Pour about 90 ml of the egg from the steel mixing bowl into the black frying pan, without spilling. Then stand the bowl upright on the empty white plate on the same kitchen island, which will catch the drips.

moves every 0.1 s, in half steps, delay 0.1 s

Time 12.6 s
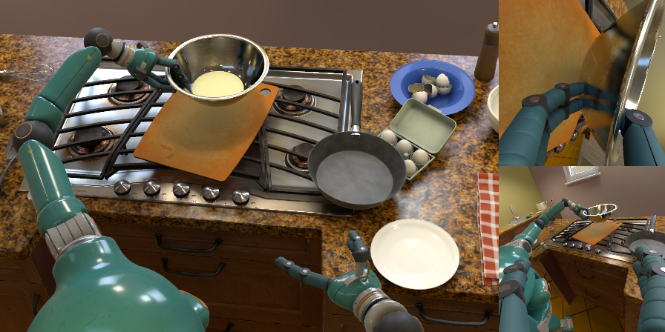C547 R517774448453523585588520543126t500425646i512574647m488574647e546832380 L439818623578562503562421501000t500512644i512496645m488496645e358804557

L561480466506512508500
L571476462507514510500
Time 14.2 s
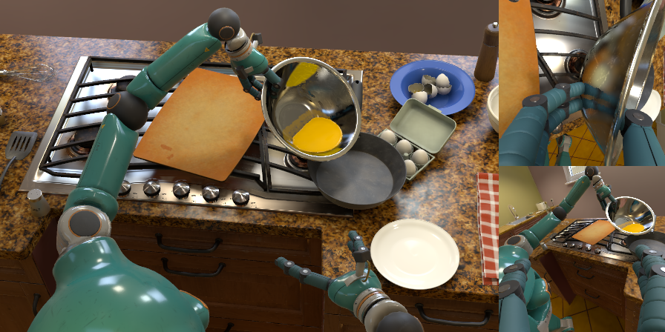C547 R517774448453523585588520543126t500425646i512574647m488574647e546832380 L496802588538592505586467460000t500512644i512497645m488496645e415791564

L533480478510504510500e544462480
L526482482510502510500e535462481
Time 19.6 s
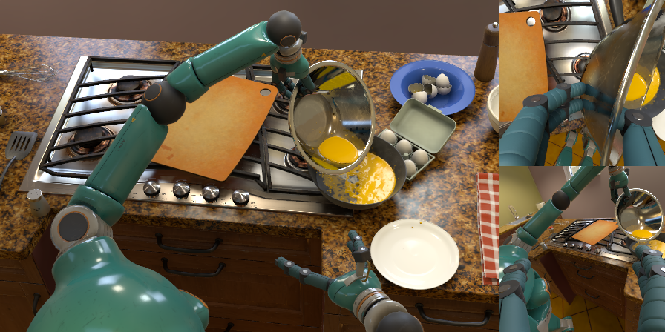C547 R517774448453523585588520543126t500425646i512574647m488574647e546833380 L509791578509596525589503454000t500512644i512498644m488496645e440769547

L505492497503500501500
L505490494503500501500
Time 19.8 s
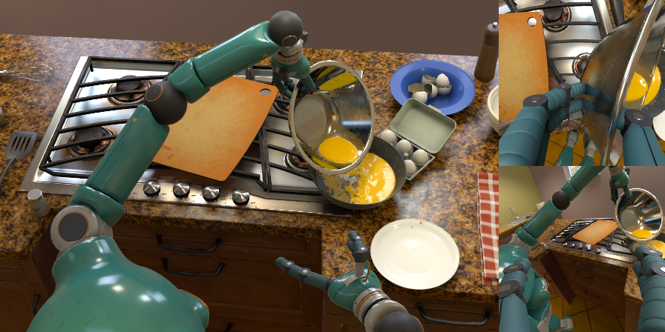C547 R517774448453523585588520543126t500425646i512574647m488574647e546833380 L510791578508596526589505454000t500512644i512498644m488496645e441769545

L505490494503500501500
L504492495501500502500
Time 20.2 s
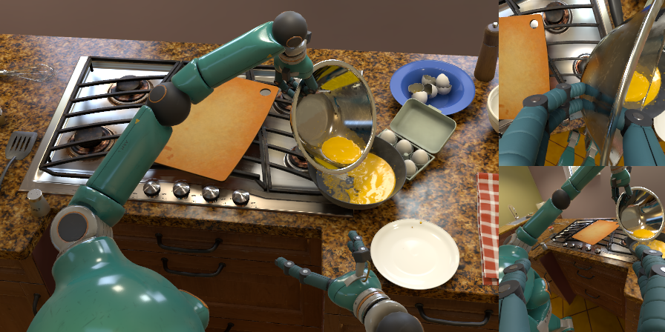C547 R517774448453523585588520543126t500425646i512574647m488574647e546832380 L511789577506596528589507454000t500512644i512498644m488496645e443768544

L495504503498498494500
L487510509496496491500e468500524
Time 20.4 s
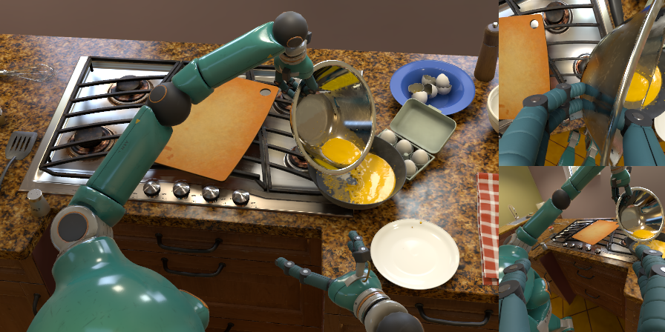C547 R517774448453523585588520543126t500425646i512574647m488574647e546833380 L510790577507596528589506455000t500512644i512498644m488496645e442768545

Re500500500 L482516512491496487500e458504531
L478520517488496482500e446514542
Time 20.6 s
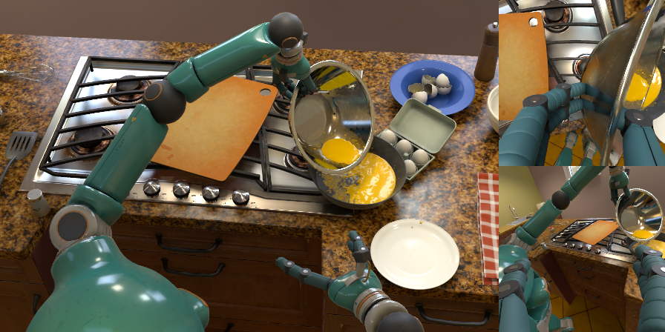C547 R517773448453523585588520543126t500425646i512574647m488574647e545832380 L509790578510596526590503456000t500512644i512498644m488496645e440768546

L475536520487494480500e440530548
L477516513486494476500e434520542
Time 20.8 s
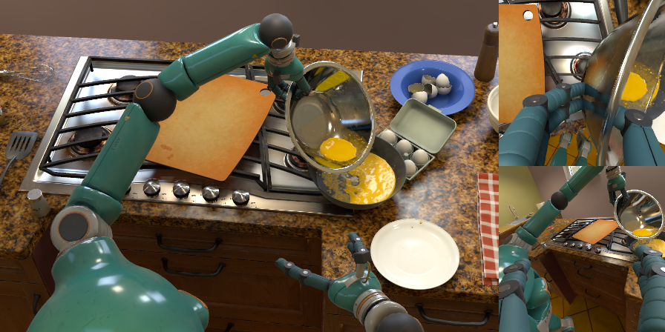C547 R517774448453523585588520543126t500425646i512574647m488574647e545833380 L507795580515596522590495458000t500512644i512498644m488496645e435771551

L485526503483496475500i500517491
L493526493483496475500
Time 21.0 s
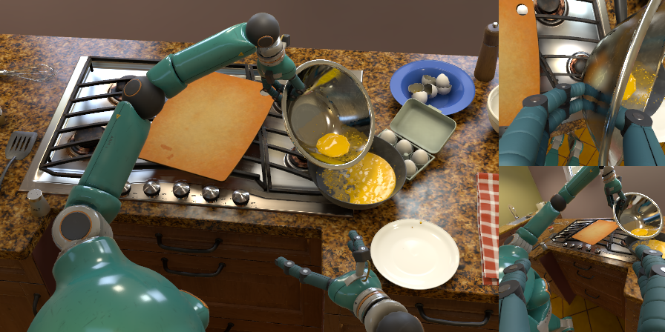C547 R517774448453523585588520543126t500425646i512574647m488574647e546833380 L504799581525595516590483461000t500512644i512498644m488496645e425775557

L502520482483496475500
L510520472481496476500
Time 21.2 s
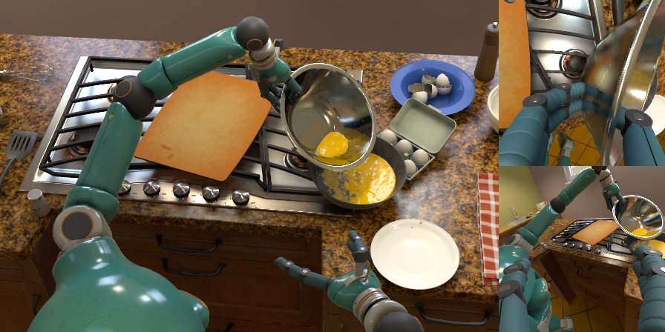C547 R517774448453523585588520543126t500425646i512574647m488574647e546832380 L505801579533594511589473463000t500512644i512498644m488496645e420777560

L517518464481496476500
L523516455483498478500e480534513
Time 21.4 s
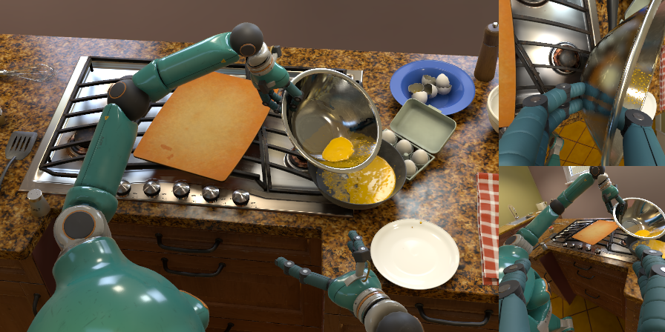C547 R517774448453523585588520543126t500425646i512574647m488574647e546832380 L506803576539592507587465466000t500512644i512498644m488496645e418779561

L528516449484498477500
L536518442485498478500
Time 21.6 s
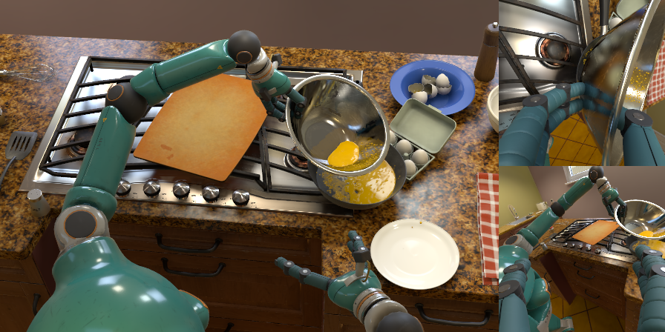C547 R517774448453523585588520543126t500425646i512574647m488574647e546832380 L510805570548588501584455470000t500512644i512498644m488496645e415784563

L537518436487498480500
L540516431487498480500
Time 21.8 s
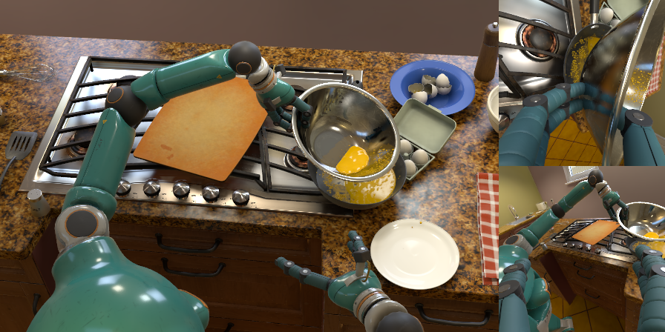C547 R517774448453523585588520543126t500425646i512574647m488574647e546833380 L515807563554584498581448473000t500512644i512497644m488496645e415786563

L542516430488496482500
L545516431488496482500
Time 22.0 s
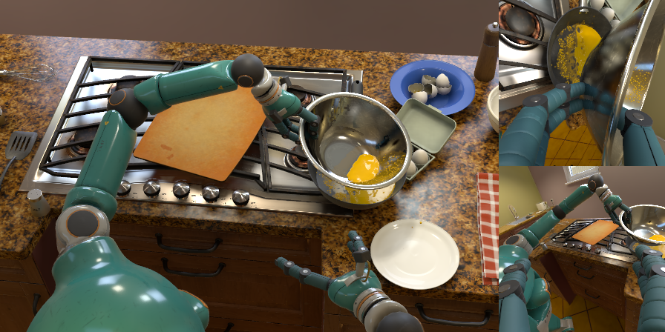C547 R517774448453523585588520543126t500425646i512574647m488574647e546833380 L519809557558581495578443476000t500512644i512497644m488496645e416788563

L545514428488498482500
L544514429490498482500
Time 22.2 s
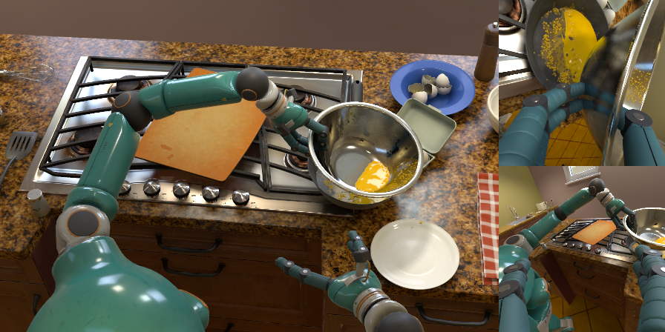C547 R517774448453523585588520543126t500425646i512574647m488574647e546833380 L525811547564577492574436480000t500512644i512497644m488496645e419791563

L542514430492496484500
L544514429494496487500
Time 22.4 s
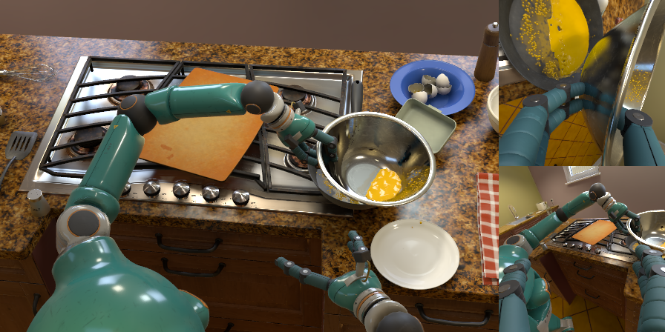C547 R517774448453523585588520543126t500425646i512574647m488574647e546832380 L529812542567574491572433482000t500512644i512497644m488496645e421792563

L547514430495496489500e543504485
L548512429495496489500
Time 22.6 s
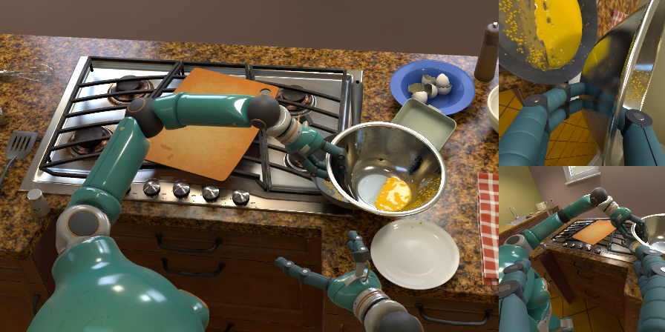C547 R517774448453523585588520543126t500425646i512574647m488574647e546832380 L536815532570570491569429485000t500512644i512497644m488496645e427794561

L545512431496496491500
L545512428494496492500
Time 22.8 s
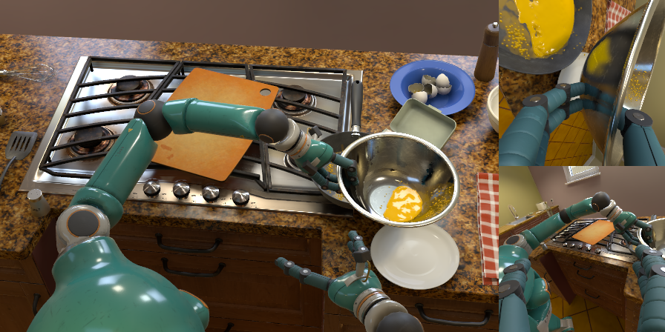C547 R517774448453523585588520543126t500425646i512574647m488574647e546832380 L540816526572569491568428487000t500512644i512497645m488496645e430794559

L545514431494496492500
L543516435496496491500
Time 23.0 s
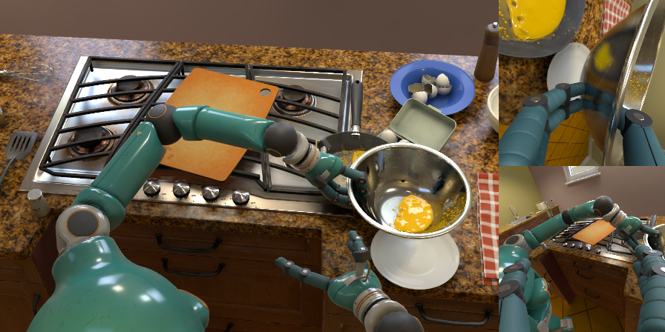C547 R517774448453523585588520543126t500425646i512574647m488574647e546832380 L545817518574567491566426489000t500512644i512497645m488496645e436795557

L538518443497496492500
L531526453497496492500
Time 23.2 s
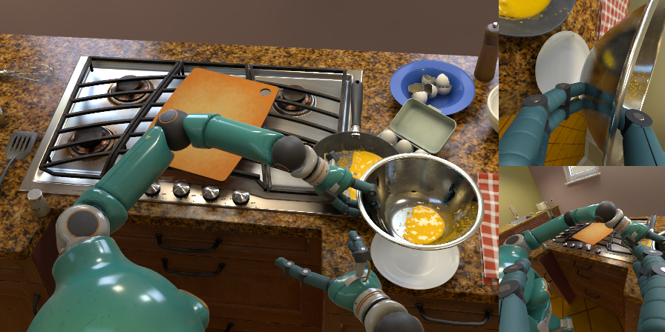C547 R517774448453523585588520543126t500425646i512574647m488574647e546832380 L550819512575565491565424491000t500512644i512497645m488496645e442797553

L521536467
L512546482497498495500
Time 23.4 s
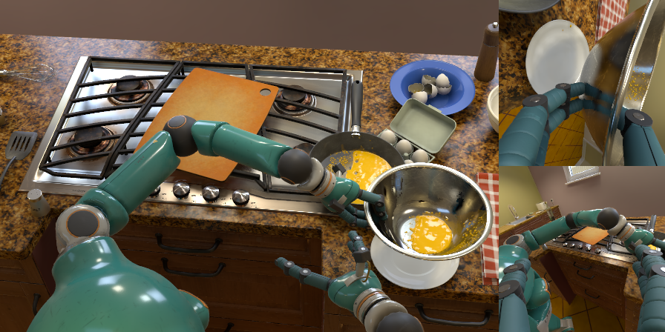C547 R517774448453523585588520543126t500425646i512574647m488574647e546832380 L553823507576564492563423492000t500512644i512497645m488496645e446799551

L504552495
L498558501e493530504
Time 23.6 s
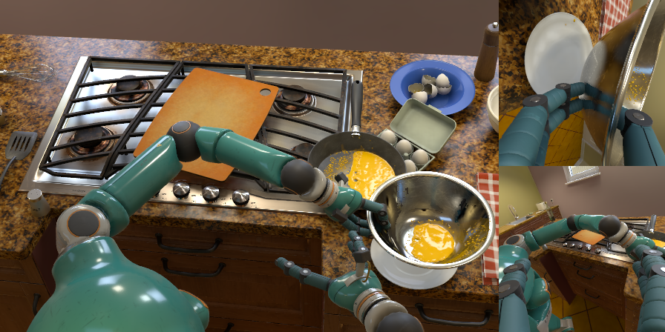C547 R517774448453523585588520543126t500425646i512574647m488574647e546832380 L554828505577563492563423494000t500512644i512497645m488496645e448802549

L496556505
L495548506
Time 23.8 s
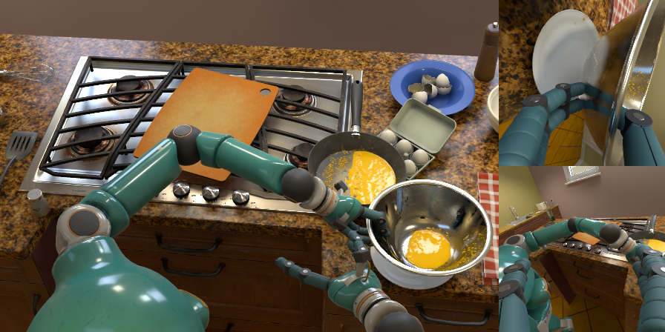C547 R517774448453523585588520543126t500425646i512574647m488574647e546832380 L554835506577563492563423494000t500512644i512497645m488496645e447805550

L495544503
L498534501
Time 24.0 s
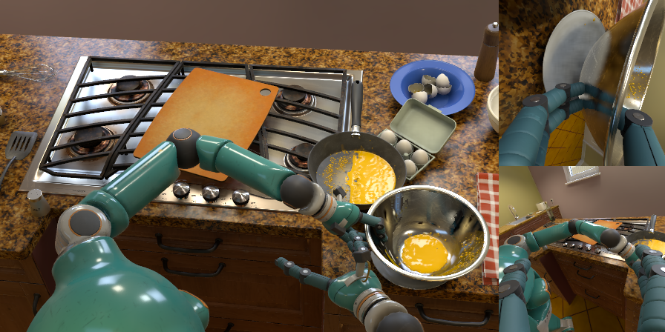C547 R517774448453523585588520543126t500425646i512574647m488574647e546833380 L554841506577563492563423493000t500512644i512497645m488496645e446808550

L498526501
L498520501
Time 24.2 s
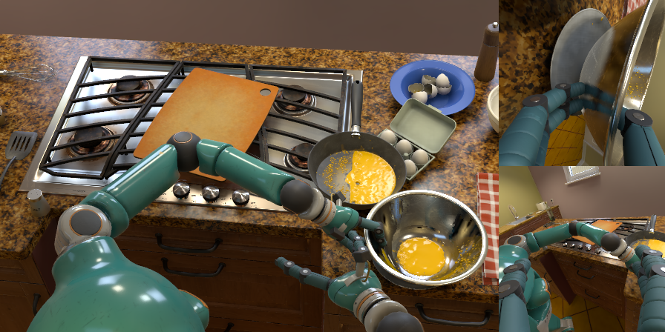C547 R517774448453523585588520543126t500425646i512574647m488574647e546833380 L554844507577563492563423493000t500512644i512497645m488496645e446811550

L499514498
L500506500
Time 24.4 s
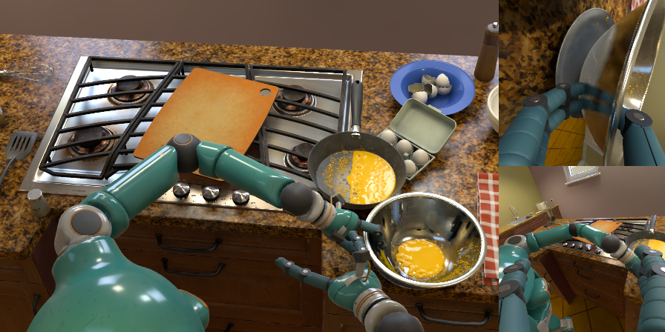C547 R517774448453523585588520543126t500425646i512574647m488574647e546832380 L554847507577563492563423493000t500512644i512497645m488496645e446813550

L500502500498498497500
hold
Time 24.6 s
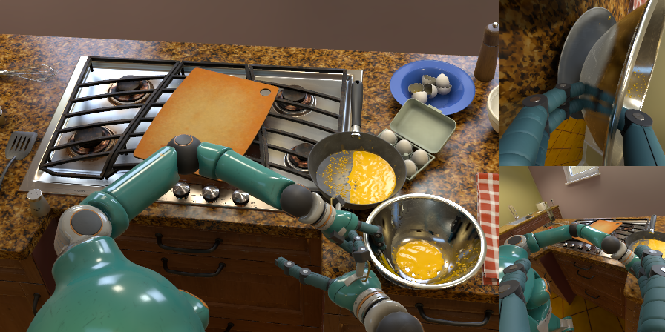C547 R517774448453523585588520543126t500425646i512574647m488574647e546832380 L554847507577563492563423494000t500512644i512497645m488496645e446813550

L499500498501500497500
hold
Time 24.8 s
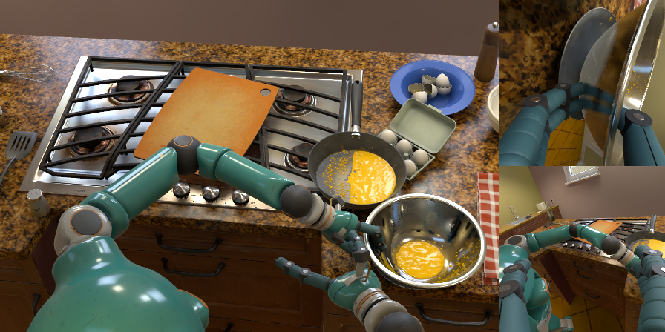C547 R517774448453523585588520543126t500425646i512574647m488574647e546833380 L554848507577563492563422495000t500512644i512497645m488496645e446814550

hold
hold
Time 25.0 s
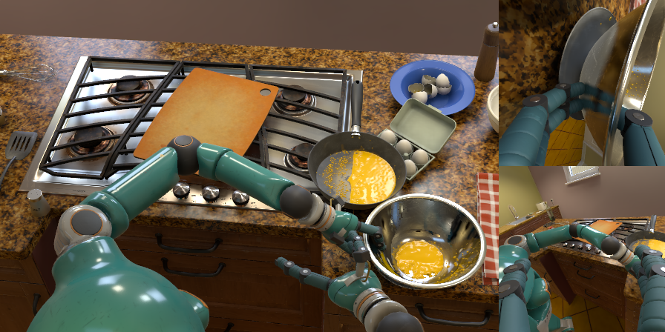C547 R517774448453523585588520543126t500425646i512574647m488574647e546832380 L554848507577563492563422494000t500512644i512497645m488496645e446814550

hold
hold
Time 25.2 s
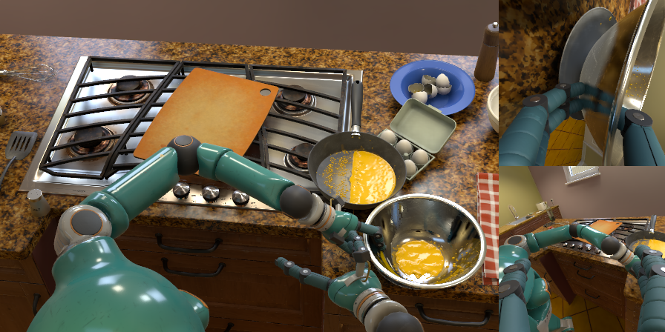C547 R517774448453523585588520543126t500425646i512574647m488574647e546833380 L554848506577563492563422494000t500512644i512497645m488496645e446814550

hold
hold
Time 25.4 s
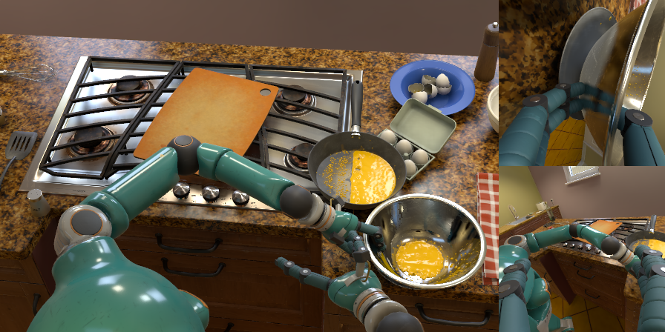C547 R517774448453523585588520543126t500425646i512574647m488574647e546833380 L554848506577563492563422494000t500512644i512497645m488496645e446814550

hold
hold
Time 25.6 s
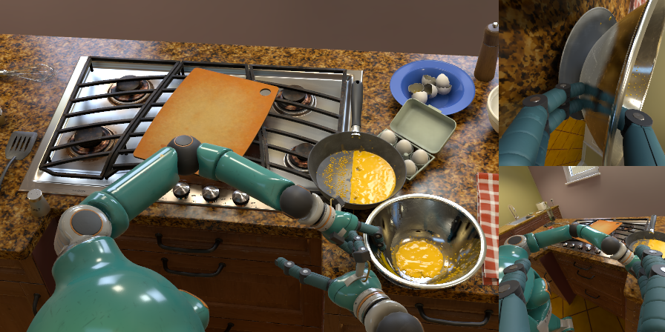C547 R517774448453523585588520543126t500425646i512574647m488574647e546833380 L554848506577563492563422494000t500512644i512497645m488496645e446814550

hold
hold
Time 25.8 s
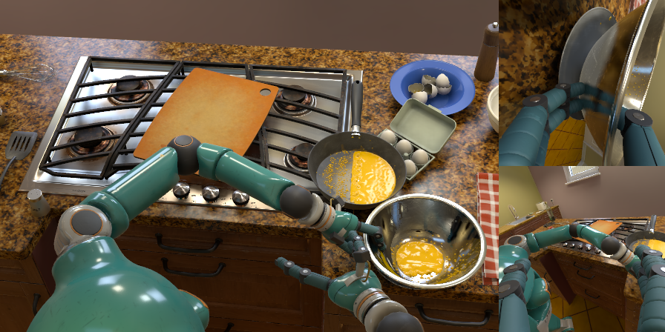C547 R517774448453523585588520543126t500425646i512574647m488574647e546833380 L554848506577563492563422494000t500512644i512497645m488496645e446814550

hold
hold
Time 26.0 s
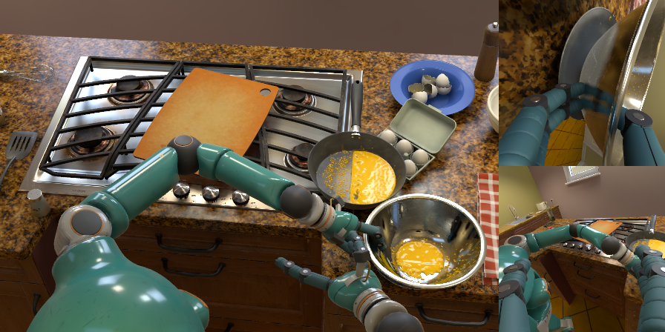C547 R517774448453523585588520543126t500425646i512574647m488574647e546833380 L554848506577563492563422494000t500512644i512497645m488496645e446814550

hold
hold
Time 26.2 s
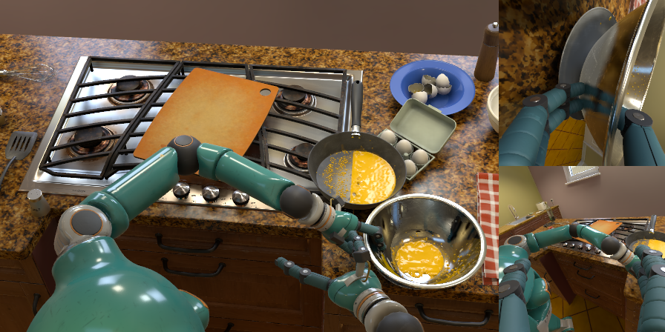C547 R517774448453523585588520543126t500425646i512574647m488574647e546833380 L554848506577563492563422494000t500512644i512497645m488496645e446814550

hold
hold
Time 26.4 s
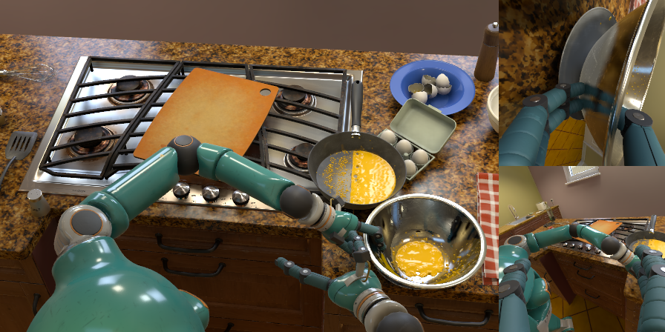C547 R517774448453523585588520543126t500425646i512574647m488574647e546833380 L554848506577563492563422494000t500512644i512497645m488496645e446814550

hold
hold
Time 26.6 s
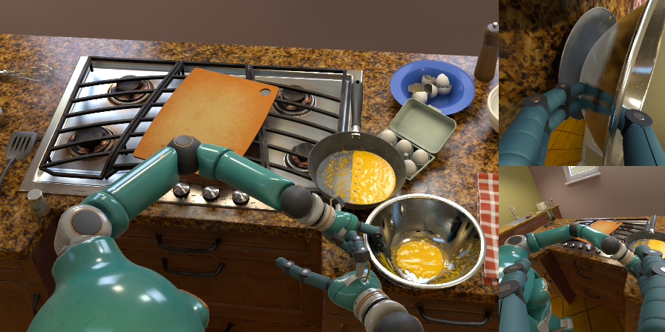C547 R517774448453523585588520543126t500425646i512574647m488574647e546833380 L554848506577563492563422494000t500512644i512497645m488496645e446814550

hold
hold
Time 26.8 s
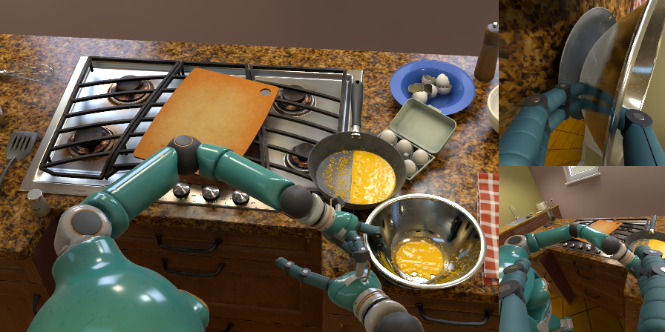C547 R517774448453523585588520543126t500425646i512574647m488574647e546833380 L554848506577563492563422494000t500512644i512497645m488496645e446814550

hold
hold
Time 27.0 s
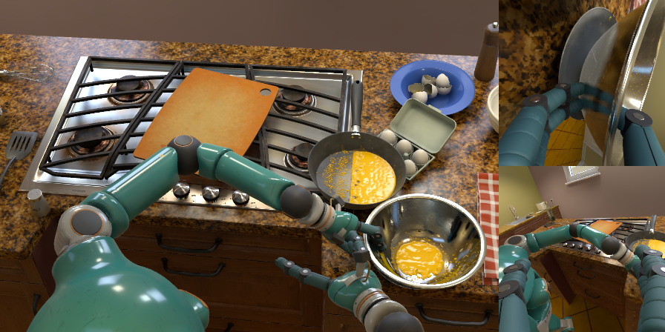C547 R517774448453523585588520543126t500425646i512574647m488574647e546833380 L554848506577563492563422494000t500512644i512497645m488496645e446814550

hold
hold
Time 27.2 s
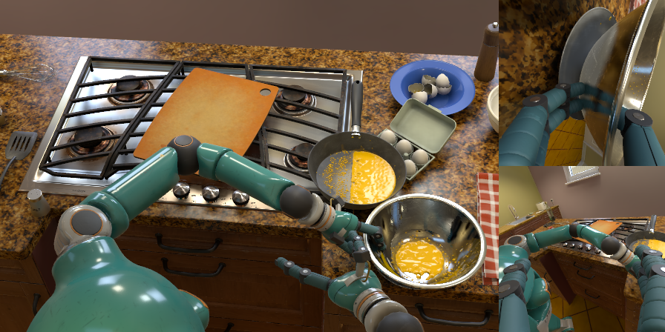C547 R517774448453523585588520543126t500425646i512574647m488574647e546833380 L554848506577563492563422494000t500512644i512497645m488496645e446814550

hold
hold
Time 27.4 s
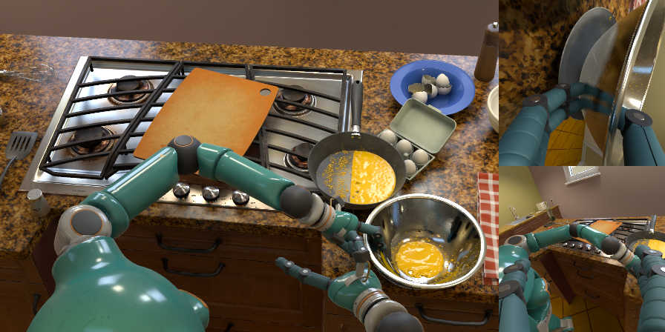C547 R517774448453523585588520543126t500425646i512574647m488574647e546833380 L554848506577563492563422494000t500512644i512497645m488496645e446814550

hold
L500498500500500500500t500475485i500516492m500520489
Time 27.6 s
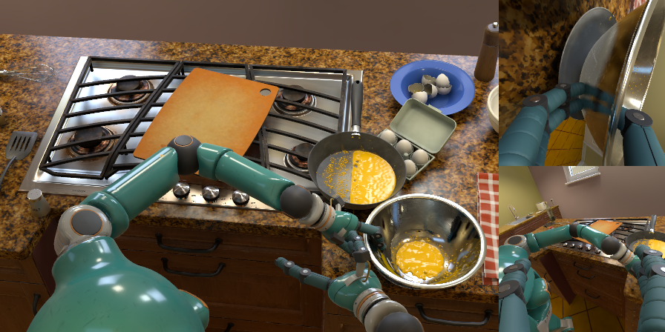C547 R517774448453523585588520543126t500425646i512574647m488574647e546833380 L554848506577563492563422494000t500512644i512497645m488496645e446814550

Lt500488495i500507497m500509496
Lt500501500i500499500m500499500
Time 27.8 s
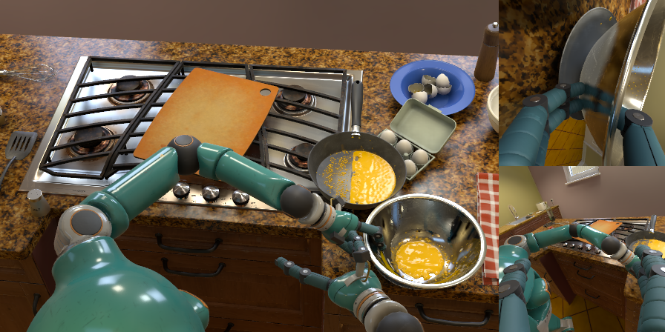C547 R517774448453523585588520543126t500425646i512574647m488574647e546833380 L554847507577564492563423494000t500512644i512497645m488496645e446814550

Lt500502500i500498500m500498500
Lt500503500i500497500m500497500
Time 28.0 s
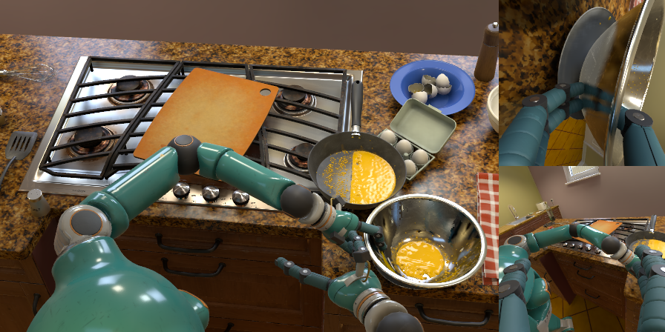C547 R517774448453523585588520543126t500425646i512574647m488574647e546832380 L554847506577563492563423494001t500514645i512496645m488495645e446813550

Lt500503499i500496500m500496500
Lt500510500i500485500m500485500
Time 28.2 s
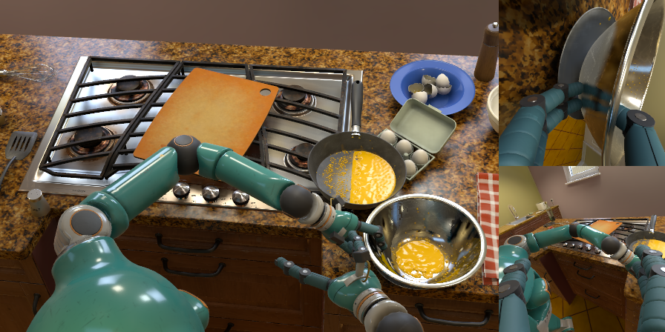C547 R517774448453523585588520543126t500425646i512574647m488574647e546833380 L554847506577563492563422494004t500515644i512494645m488493645e446814550

Lt500518501i500474501m500474501
Lt500514501i500479501m500479501
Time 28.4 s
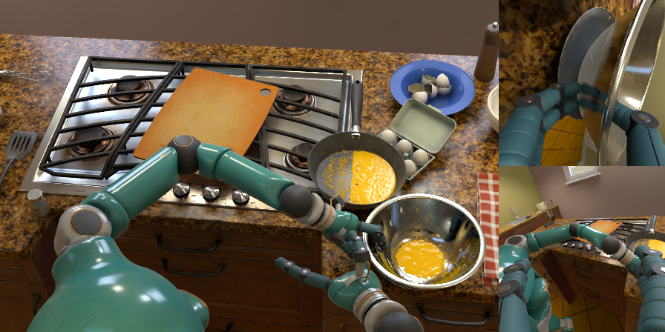C547 R517774448453523585588520543126t500425646i512574647m488574647e546833380 L554847506577563492563422494024t500523645i512483645m488482646e446814550

Lt500507501i500487501m500488501
L498506501i500492501m500492501
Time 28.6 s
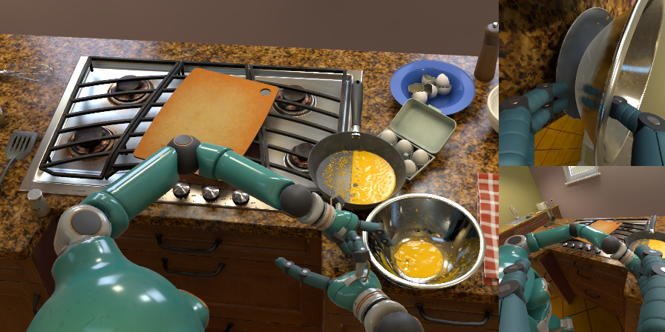C547 R517774448453523585588520543126t500425646i512574647m488574647e546833380 L554846506578563492562422494038t500531645i512475645m488475645e446813550

Li500492501m500492501
Li500491502m500491502
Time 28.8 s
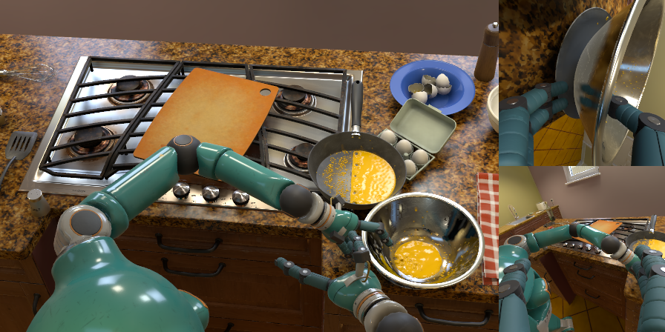C547 R517774448453523585588520543126t500425646i512574647m488574647e546833380 L554846506578563492562422494038t500531645i512475645m488475645e446813550

Lt500501500i500490502m500491502
L498508501i500490502m500490502
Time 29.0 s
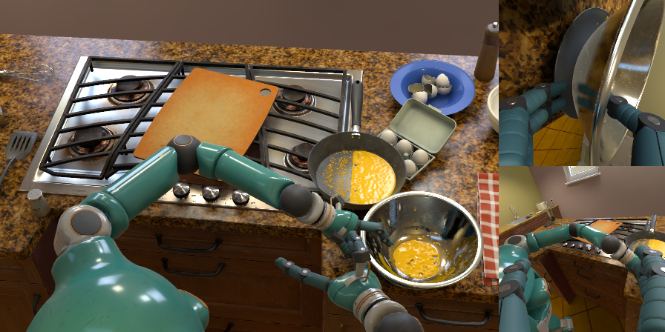C547 R517774448453523585588520543126t500425646i512574647m488574647e546833380 L554846506578562492562422494040t500530645i512474646m488474646e446813550

L498506501501500504500i500490502
L497504502m500491501
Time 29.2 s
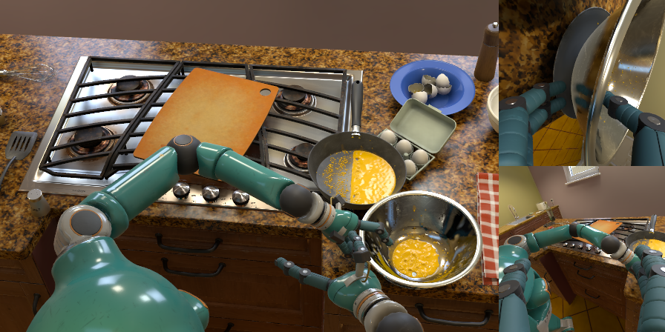C547 R517774448453523585588520543126t500425646i512574647m488574647e546833380 L554846506577563492563422494043t500531645i512471646m488471646e446813550

L497504502500500507500i500491501m500492501
L496504501500500507500
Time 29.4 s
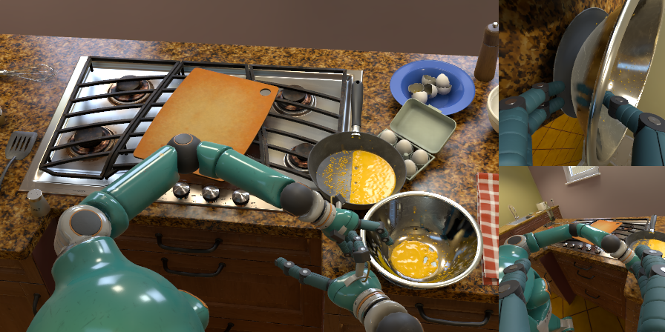C547 R517774448453523585588520543126t500425646i512574647m488574647e546833380 L554846506577564492563423493044t500531645i512471647m488470647e446813550

L494502502500500507500
L492498503501500509500i500493501
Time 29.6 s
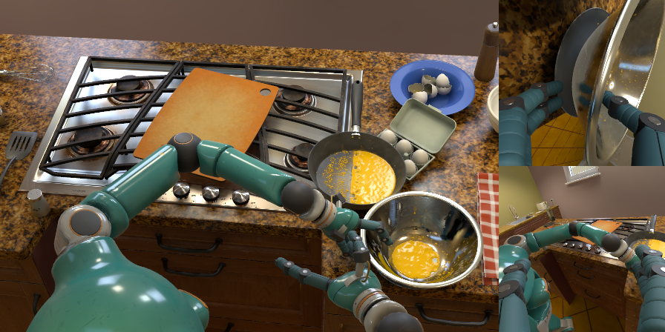C547 R517774448453523585588520543126t500425646i512574647m488574647e546833380 L553845506575566492565425493046t500531645i512468647m488468647e446812550

L488490503502500511500m500501500
L485482503502500513500i500503500m500505499
